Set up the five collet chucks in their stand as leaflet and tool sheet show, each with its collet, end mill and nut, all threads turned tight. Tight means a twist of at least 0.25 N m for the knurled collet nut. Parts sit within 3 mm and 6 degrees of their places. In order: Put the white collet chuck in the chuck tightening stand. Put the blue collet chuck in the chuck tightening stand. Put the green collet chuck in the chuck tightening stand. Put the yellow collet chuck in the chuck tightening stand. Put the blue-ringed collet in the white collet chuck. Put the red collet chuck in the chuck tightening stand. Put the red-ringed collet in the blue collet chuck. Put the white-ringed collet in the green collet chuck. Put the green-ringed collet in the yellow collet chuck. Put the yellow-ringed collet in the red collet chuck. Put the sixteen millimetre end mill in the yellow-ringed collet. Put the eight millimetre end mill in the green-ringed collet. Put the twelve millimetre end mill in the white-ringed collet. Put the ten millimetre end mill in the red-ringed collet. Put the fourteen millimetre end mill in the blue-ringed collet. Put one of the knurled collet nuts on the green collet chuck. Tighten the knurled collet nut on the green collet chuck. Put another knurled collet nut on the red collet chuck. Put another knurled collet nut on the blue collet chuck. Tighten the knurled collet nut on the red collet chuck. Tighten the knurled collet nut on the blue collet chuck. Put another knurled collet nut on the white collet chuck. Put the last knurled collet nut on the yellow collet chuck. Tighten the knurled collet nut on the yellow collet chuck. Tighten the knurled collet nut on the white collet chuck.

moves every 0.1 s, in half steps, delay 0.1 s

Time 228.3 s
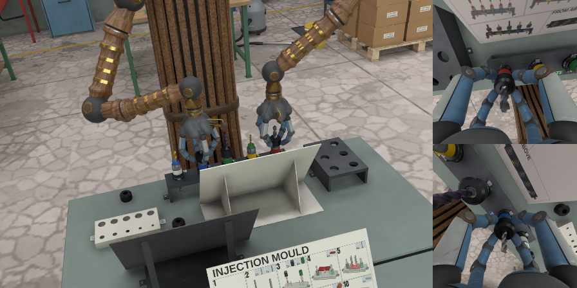C532 R458729588500600500412500453048t500465678i534499678m500533677r466499679e362684617 L532729606500600501444500417052t500536678i536500678m500464678r465500678e608589615

R498498500500390498500t500498500i503500500m500502500r496501500 L499500502500392498500i502500501m500498501r497500501
R498498500501390498500t500498501i503501500m500503501 L499500502500392498500t500502501m500498501
R499498502501390498500m500503501e487416415 L499500502500392498500t500501500
R499496502501390498500 L499500502500392500500r499500500
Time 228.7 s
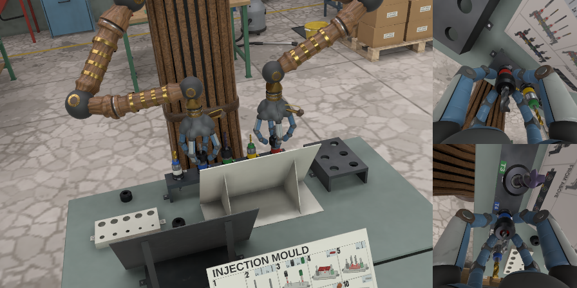C532 R458730588499600500475500403054t500463678i537500678m500536678r463500678e356668598 L532729606500600501523501403057t500538679i538500678m500462679r463500678e618606630

R499496502502390500500i501500501m500502501r499500501 L499500502498392500500i501500500
R499498504500390500500e508414426 L499500502500392498500
R500498502501392498500t500499500 L499500502500392498500
R498498500501392498500e518414438 L499500502500392498500
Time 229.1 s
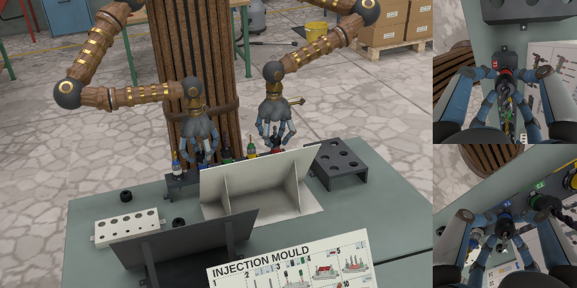C532 R458729588499600499556500417057t500462678i539500679m500538679r461500679e356649580 L532729606499600501587501452057t500539679i538500679m500462679r462500678e622624645

R499498502501392498500 L499500502500392498500
R499498502500392500500 L497500503500392498500
R499498502500392500500e537416448 L499500502500392498500
R499498502502392500500 L499500502500394498500
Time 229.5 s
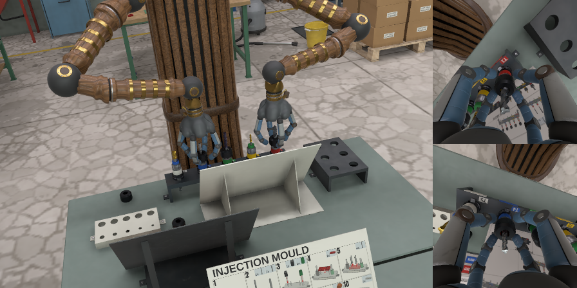C532 R459729588499600499599500485058t500461678i539500679m500538679r461500679e361632568 L532729606499600501595500532058t500539679i539500679m500462679r462500678e619643660

R499498502502392500500 L498500500500394498500
R498500500500392500500e546420462 L498500500500392498500
R499498502500392498500 L499498502500392498500
R499498502501392498500 L499498502500392498500
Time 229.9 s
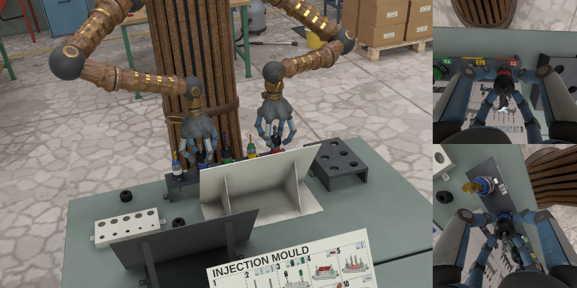C532 R459729588500600500578501563058t500461678i539500679m500539679r461500679e370614558 L532729605499600501541499591058t500539679i539500679m500462679r462500678e610661674

R499498502502392500500e560424475 L497500503500392498500e421582555
R498498500500392500500 L497500503500392498500
R499498502500392500500 L499500502500392498500
R499500502500392500500e573428486 L499500502500392498500
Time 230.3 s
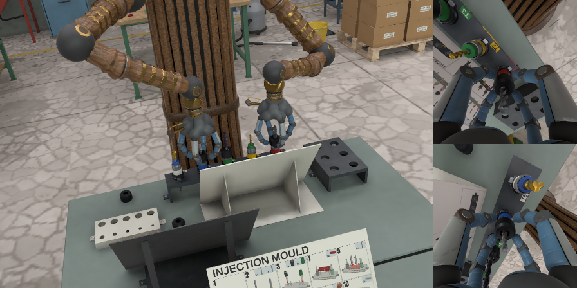C532 R459729588500600500507500600058t500461678i539500679m500539679r461500679e383597552 L532729606499600501460499592058t500539679i539500679m500462679r462500678e593679688

R499500502500392498500 L499500502500392498500
R499498502500392500500 L499500502500392498500
R497498503500394500500 L497498503501394498500e423534515
R498498500500400500500 L497498503501400498500e459516502
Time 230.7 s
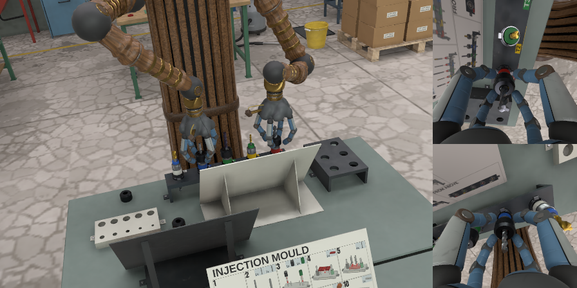C532 R459729588500600500431500572058t500461678i539500679m500539679r461500679e399583550 L532729606499600500406499533058t500539679i539500679m500462679r462500678e573692696

R498498500500406500500e550464504 L499500502500412498500t500497500i498500500m500503500r502500500e489504497
R499498502500406500500e519486501 L500500502500446498500t500495500i496500500m500505500r504500500e505500495
R499500502500408500500i498500500m500499500r502500500e502498501 Lm500506500e514494490
R499500502500434500500t500504501i494500500m500495500r506500500e494504500 Lt500495500i496500500m500506500r504500500e518492491
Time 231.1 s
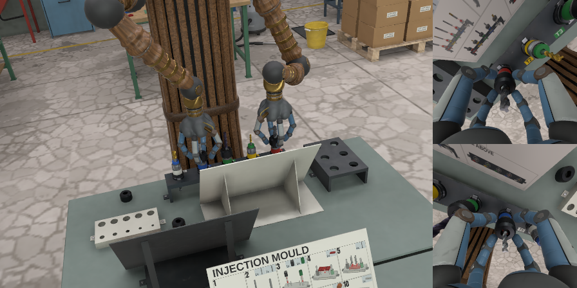C532 R459729588500600500400500507058t500461678i539500679m500539679r461500679e409575551 L532729606500600501402500481051t500535679i536500679m500465679r464500679e569693697

R497500503500472500500e485510498 Lt500501500i496500500r504500500e520490491
Rt500505500i494500500m500495500r506500500e481510499 L499500502500522500500t500501500i495500500r504500500e547478482
Ri498500499m500498499r501500499e483510498 L499500502500550500500t500495498i494500498m500506497r504500498
R500498502t500504498i493500497m500494497r506500497 L498500500500564500500t500489496i487501494m500513494r511500495
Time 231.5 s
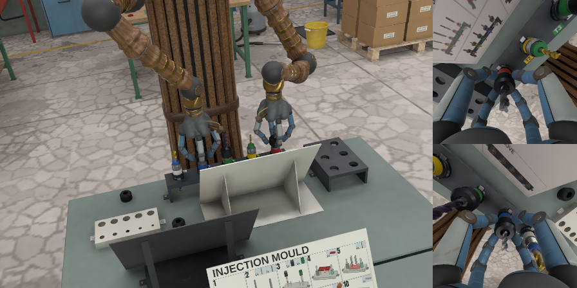C532 R458729588500600500401500486048t500466679i534500680m500534679r467500679e407577551 L532729606500600501400500493047t500535679i534499679m500469679r468500678e576690695

R500498502500526500500t500509496i486500493m500487494r513500494e468520498 L499498502500576502500t500484493i480501489m500520489r517500491
R499498502500570500500t500513494i479500490m500481491r519500491 L499498502500594502500i481502490
R497498503500600500500r519499491 L497496503499606502500m501519491e589428453
R499498502500608500500 L497496503499608502500t500487494
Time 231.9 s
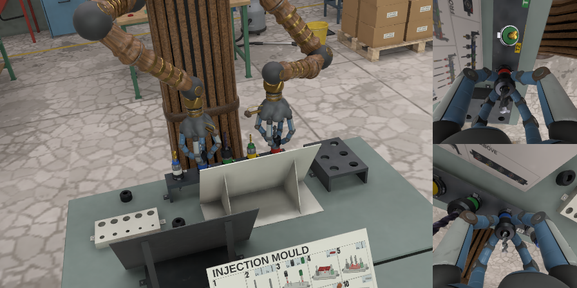C532 R459729588499600500402499521042t500469678i531500678m500531677r470500678e399583550 L532730605500600501416500554042t500532678i532498678m499471678r471500677e591681688

R499498502500610500500i481501491 L499496502500608502500i482502492
R499498502500608500500 L497496503500608502500
R499498502498602500500 L497496503500602502500
R499498502498592500500 L497496503500592502500
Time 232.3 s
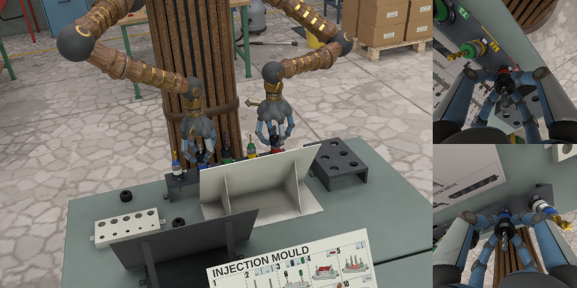C532 R459729588500600501449499586042t500469678i531500678m500531677r470500678e383597553 L532730605500600500482500598042t500532678i532498678m500471678r471500677e608664676

R499498502500588500500 L499496502500588502500e531446457
R499498502500594500500 L499496504500594502500
R499498502500602500500 L497496505500602500500
R499498502500606500500e457570533 L499498502500606500500
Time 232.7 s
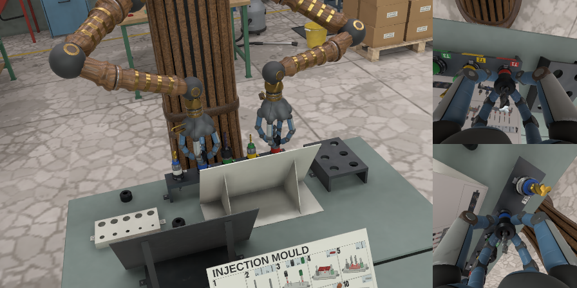C532 R459730588500600500518500598042t500469678i531500678m500531677r470500678e371612557 L532730606500600500551500586042t500532678i532498678m500471678r471500677e617649665

R499498502500608502500 L499498502502608500500
R499498502500608502500 L499496502502610500500
R499498502500608500500 L499496504502608501500
R499498502500608500500 L501496504502608501500t500486494m502518491r515499493
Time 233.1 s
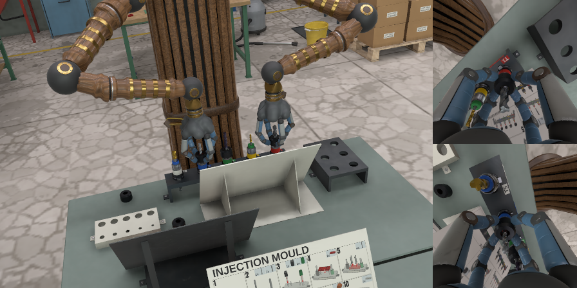C532 R459730588500600501584500554042t500469678i531500678m500531677r470500677e362628566 L531730605500600500598500521042t500532678i532498678m500471678r471500677e621631650

R499498502500608502500 L501496504500608500500
R499498502500608502500 L501498504500608500500
R499496502498604500500 L500496502500604500500
R499496502498568500500 L500496502502568500500
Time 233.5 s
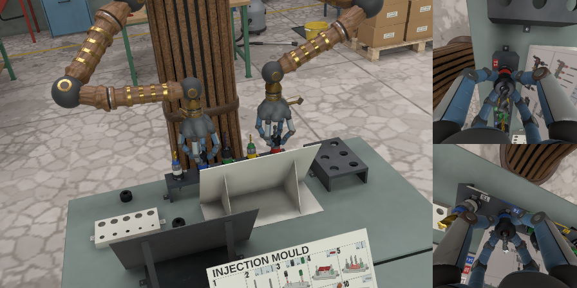C532 R458730588500600501597500475042t500469678i531500678m500531677r470500677e356647579 L531730606500600500582500443042t500532678i532499678m500471678r471499677e620613635

R499498502500524500500 L500496502502524500500
hold
hold
R500496502500546500500e501528522 L501496504500546500500
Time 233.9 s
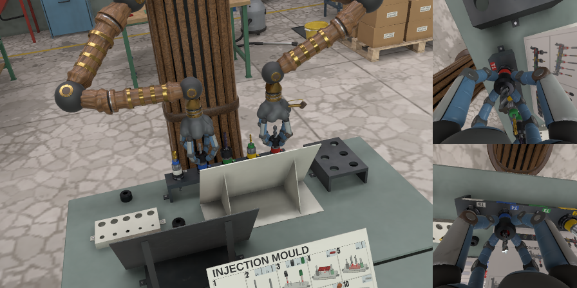C532 R458730588500600500590500456042t500469678i531500678m500531677r470500677e355654584 L531730606500600501569501427042t500532678i532499678m500471678r471499677e618606630

R499496502500592500500 L501496504500592500500
R499498502500608500500 L500496502500608500500
R499498502500610500500 L500496502500608500500
R499498502500608500500 L500496502500610500500
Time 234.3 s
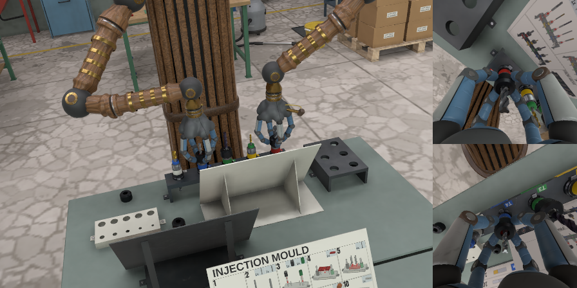C532 R458730588500600501545501411042t500469678i531500678m500530677r470500677e355665595 L531730606499600500511501401042t500532678i532499678m500471678r471499677e613595621

R500498502500608502500 L500496502500610498500
R500498502499602502500i481502491m499483492 L500496500500604500500
R500498502498596500500 L500496500500596500500e453454460
R500498502498594500500 L500496500500594500500e480482484
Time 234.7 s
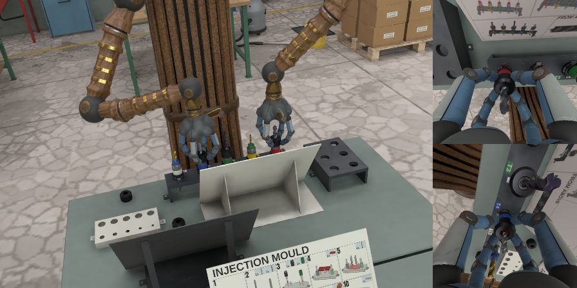C532 R458730588500600501467501405042t500469678i531500678m500530677r470500677e360682614 L532730606500600500436500423042t500532678i532499678m500471678r471499677e600581607

R500498502499594502500 L500496502500594500500e493494496
R500498500500594502500e548544569 L498496500500576500500t500492497i490500496m501511496r508500497e498496499
R500498500500594500500e537528551 L498496500500538500500t500499500i499500500m500501500r501500500
R498498500498584500500t500507497i487501494m500488495r513500494e520512522 Lt500501500i501500500m500499500r499500500
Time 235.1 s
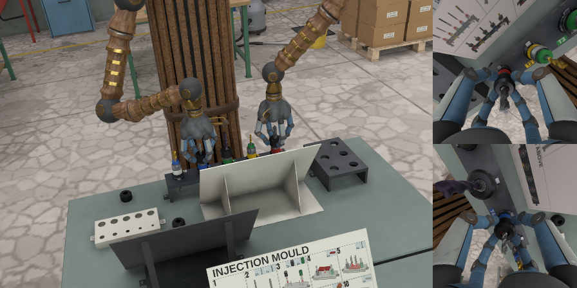C532 R459730588500600501413501451042t500469678i531500678m499530677r470500678e370693631 L532730606500600501404500473042t500532679i533498679m500470678r470499677e597579605

R499498502498550500500t500502499i496500498m500496498r504500498e507504502 Lt500502499i501501499m500499499r499500499
Rt500499500i501500500m500501500r499500500 L498498500500490500500t500502499i502501499m501499499r499500499
Rt500499500i502500500m500501500r499500500 L498498500500450500500t500503500i503501500m501499500r498500500
R499498502500488500500t500498500i502500500m500502500r499500500 L499500502500410500500t500504500i504500500m501497499r496500500
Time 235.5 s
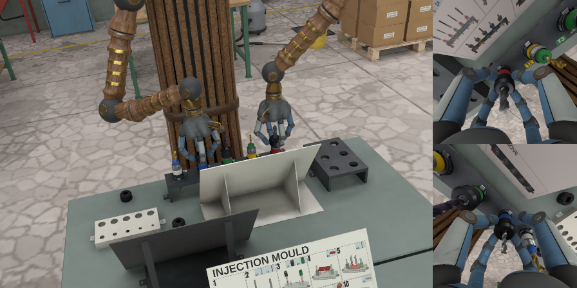C532 R458730588500600500402500480045t500467678i532500678m499532678r468499678e372694634 L532730605500600501406500467048t500534678i535499678m500467679r468499677e598579605

R499498502500450500500t500498500i502500500m500502500r499500500 L501500504500394500500i502500500
R500498502498410500500t500497500i503500500m500503500r497500500 L501500504498392500500i501500500m499497499r498500500e563578571
R498500500498392500500 L499500502498392499500i501500501m499497501r498501501
R498500500500390498500i503500500 L496500501500392498500i501501500m499497501r498501501
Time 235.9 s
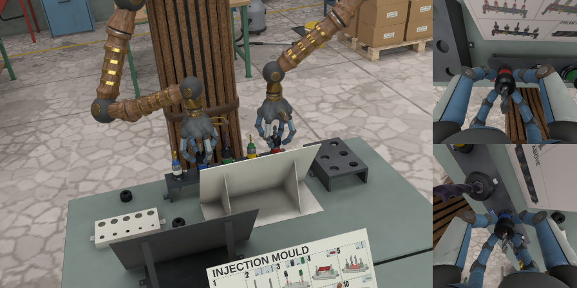C532 R459730588499600500421499438050t500464678i535500678m499534678r466499678e367690626 L532730606499600501458500409054t500538678i537499678m500464678r465499677e611592618

R497498503501392498500t500499500i503500500m501503500r498501500e458430405 L496498501500392500500t500501501i501501500r497501501
R497498503502392500500t500498500m501503500r498501500 L499498502500392500500
R499498502502390500500m501503501r498501500 L499500504500392498500r498500501
R500498502501390498500 L499500502500392498500
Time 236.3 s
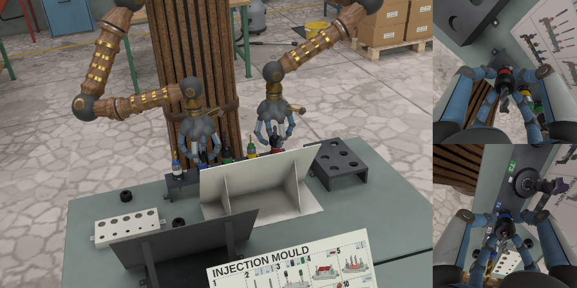C532 R458730588499600499492499400055t500462678i538500678m500537678r463500678e358675605 L532729606499600501539501408058t500539679i538500678m500462679r462500678e619609633

R499498502501390498500t500499501i501500501r499500501e486414417 L499500502500392498500
R499498502502390500500 L499500502500392498500
R499500502502392500500 L499500502500392498500
R499500502501392498500 L499500502498392499500
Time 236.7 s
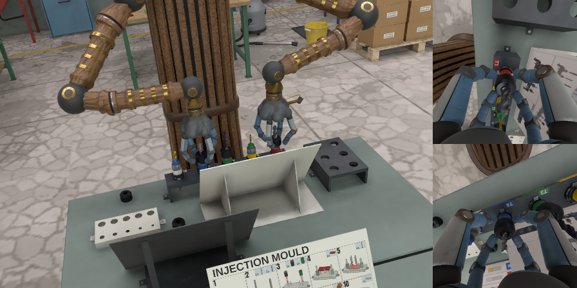C532 R459730588499600499569500427058t500461679i539500679m500538679r462500679e355657587 L532730606500600501594501467058t500539679i538500678m500462679r461500679e621628648

R497498503501392498500 L499498502500392498500
R499498502502392500500e521412435 L499498502500392500500
R499498502502392500500 L498500500500392498500e463592567
R498498500500392500500 L499500502500392498500
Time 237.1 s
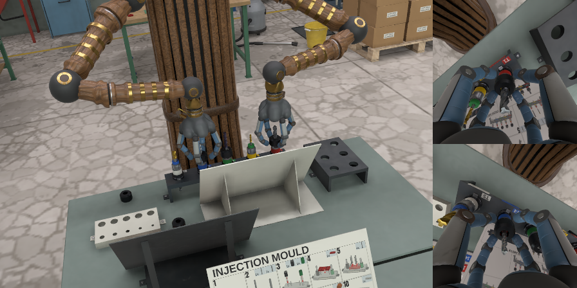C532 R459730588499600500600501501058t500461679i539500679m500539679r462500679e358639573 L532729606499600501588501547058t500539679i538500678m500462679r461500679e618647664

R498498500500392498500 L499500502500392498500
R499498502501392498500 L499500502500392498500
R499498502502392500500e545418458 L499500502500392498500
R499498502500392500500 L497500503500394498500
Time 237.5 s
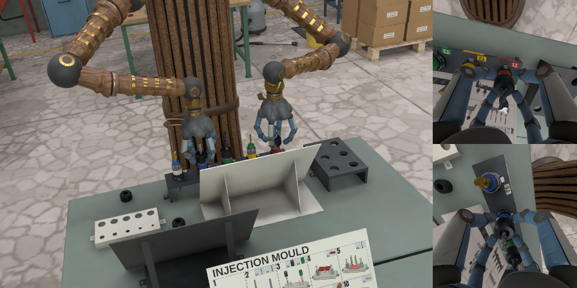C532 R459730588500600500567500575058t500461679i539500679m500539679r462500679e365621562 L532730606499600501525500597058t500539679i538500678m500462679r461500679e606666678

R499498502500392500500 L497500503500394498500
R499498502500392500500 L499498502500392498500
R498498500500392498500e562424476 L499498502500392498500
R499498502501392498500 L499500502501392498500
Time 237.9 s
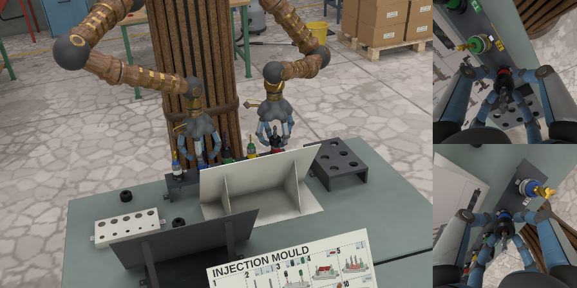C532 R459730588500600500490500600058t500461679i539500679m500539679r462500679e377605555 L532729606499600500446499584058t500539679i538500678m500462679r461500679e589682690

R499498502502392500500 L497500503501392498500
R498498500500394500500 L497500503500394498500
R498498500500400500500 L499500502500398498500e449522509
R499498502500404500500 L499498502500406498500t500498500i499500500m500501500r502500500e483506498
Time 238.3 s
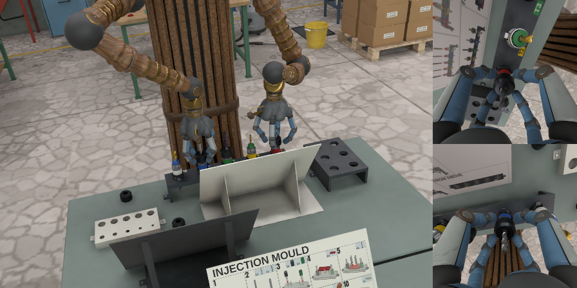C532 R458730588500600500421500561058t500461679i539500679m500539679r462500679e392589551 L532730606499600500402499518058t500539679i538500678m500462679r461500679e569693697

R499500502500406500500 L500498502500440498500t500494500i496500500m500504500r505500500e504498493
R499500502500406500500 L500500502500476500500r505500500e512494491
R499498502500428500500t500506500i494500500m500496501r506500500e544468503 L499500502500496500500t500494500i496500500m500504500r505500500e517492492
R499498502500466500500m500496501e506494500 Lt500499500i496500500m500504500r505500500e518490491
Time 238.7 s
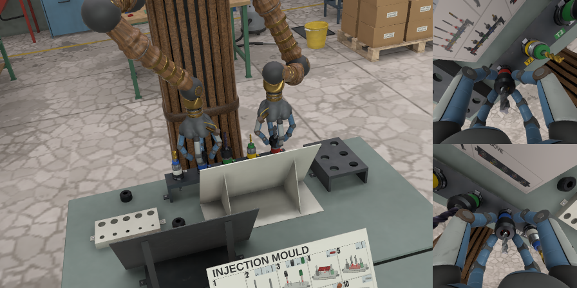C532 R459730588500600500400500495058t500461679i539500679m500538679r462500679e407577551 L532730606499600500402500480050t500534679i535500678m500465679r465500679e569694697

Rt500506500i494500500m500495500r506500500e485508499 L499498502500516500500i496500500m500504500e541480484
Rt500502499i498500499m500498499r502500499e483510498 L498498500500542500500t500495498i497500499m500503499r504500498
Rt500504498i493500497m500493497r506500497e487510499 L498500500500562500500t500489496i489501495m500510496r510500495
R499498502500514500500t500509496i486500494m500486494r513500494 L499500502500572500500t500485493i482502491m500517491r517500491
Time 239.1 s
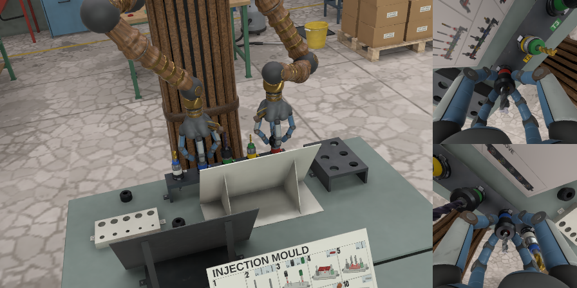C532 R458730588500600500401500487047t500467679i534500679m500534679r468500679e406578551 L532730605500600501400500501045t500532679i533499679m499468679r469500679e577689694

R499498502500556500500t500514494i479500490m500480491r519500491 L500498502498588500500i481501491m501518491r518500491
R499498502500594500500t500513494 L500498502500604502500
R499498502500608500500 L499496502500608502500t500487494r517499492
R499498502500608500500i481501491 L499496502500610502500
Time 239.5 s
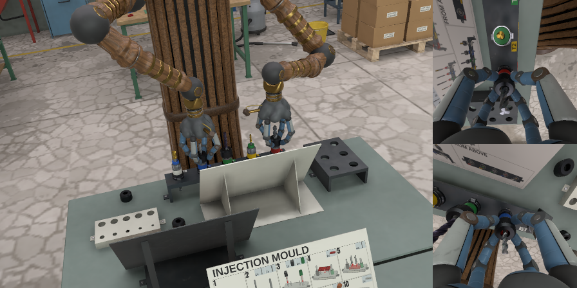C532 R459730588499600500406499535042t500469678i532499678m500531678r470500678e397585550 L532730605500600501424500565042t500531678i532499678m500469678r471500677e593679687

R499498502500608500500 L499496502500610502500e579414437
R499498502500606500500 L499496502500606502500
R499496502500596500500 L499496502500596502500
R497496503500586500500 L497496503500588500500e540438453
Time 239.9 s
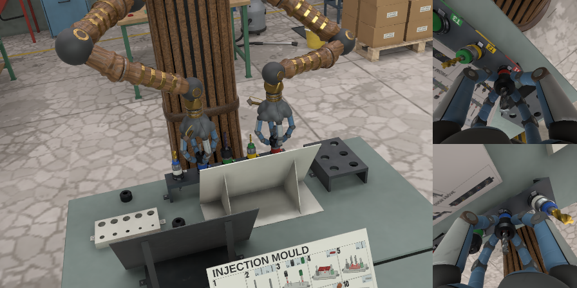C532 R459730588500600501461499592042t500469678i532500678m500531678r470500678e381600553 L532730605500600501494499600042t500530678i532499678m500469678r471500677e610661674

R497498503500590500500 L497496505500592500500e528446456
R499496502499600502500 L497496505500600502500
R499496502499606502500 L497496503500606502500
R499498502500608500500 L499498502500608502500
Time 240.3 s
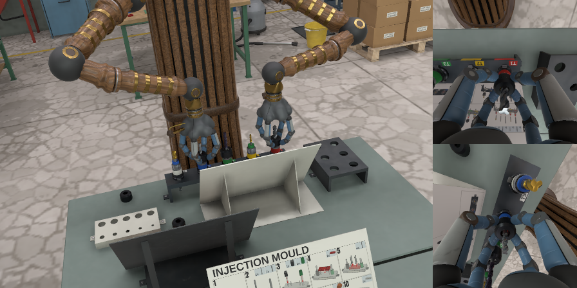C532 R459730588499600500531500595042t500469678i532500678m500531678r470500678e370614558 L532730605500600500562500579042t500530678i532499678m499469678r471500678e617647664

R497496503500608500500 L499496502500610500500
R497496505500608500500 L497496503500610500500
R499496504500608500500 L497496505502608500500i482502491m501518491r517498491
R499496502500608502500 L499496504502608500500
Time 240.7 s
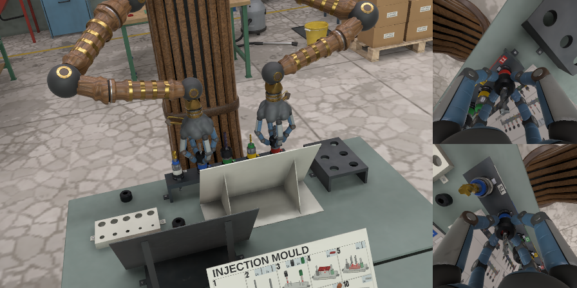C532 R458730588500600501591500541042t500469678i532500678m500531678r470500678e360632568 L532730605500600500600500507042t500530678i532499678m499469678r471500678e621629648

R499496502500608502500 L499496502500608502500
R499496502498608500500 L499496502500608502500
R499496502498602500500e493556545 L499496504500602500500
R500496502500592500500 L499496504500592500500
